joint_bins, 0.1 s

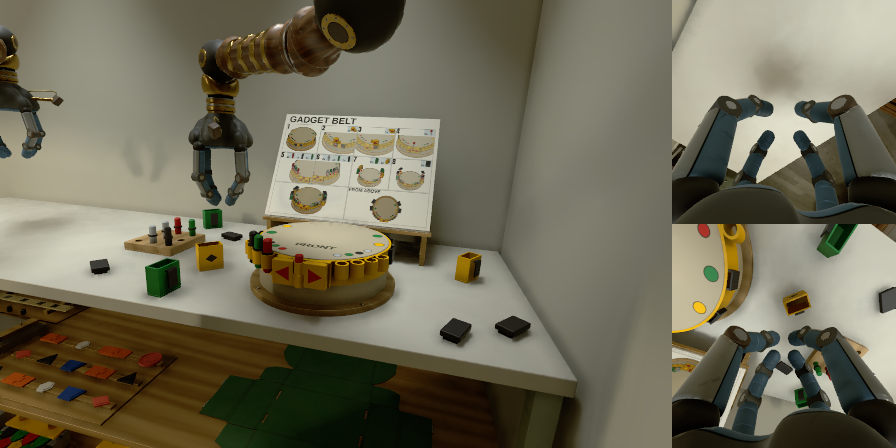R joints 52 52 -102 106 51 -91 -11, 576 -155 154, -1 1 -100, 36 93 0, 24, tips 0 -22 179, 22 0 179, 0 22 179, -22 0 179. L joints 12 27 20 90 -10 -116 56, 641 518 216, 0 0 -100, 0 -100 0, 50, tips 0 35 179, 34 0 178, 0 -35 179, -35 0 179. Torso joints 612. Base. Camera -138 -578 303, 95 21 -25, 23 -97 4

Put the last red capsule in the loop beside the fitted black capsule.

114 125 137 118 127 127 138 32 128 128 128 128 128 128 128 128 128 128 128 128 128 128 128 128 128 128 128 65 128 128 128 128 128 128 128 128 128 128 128 128 128 128 128 128
